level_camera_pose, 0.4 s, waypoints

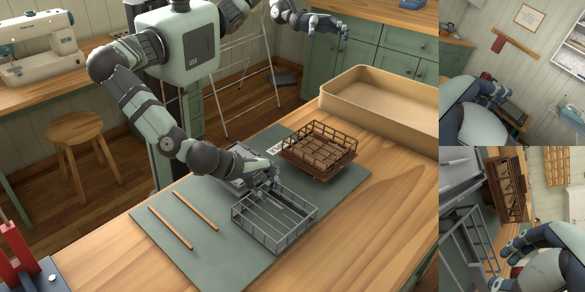R 95 594 587, 47 86 -21, 72 -23 66, 24, tips 13 21 104, 20 57 105, 5 58 105, -8 33 56. L 292 354 953, 5 12 -99, -100 5 -5, 81, tips 13 10 103, 18 -89 104, 3 -89 105, -11 -90 102. Base. Camera 705, -2 61 79, 100 3 0
R524648397547586479572477566024t500500500i500500500m500500500r500500500 L573588488505512401400505495081t500500500i500500500m500500500r500500500 B500500500

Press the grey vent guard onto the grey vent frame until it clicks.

R528655394540590484573479565024t500501500r500500499
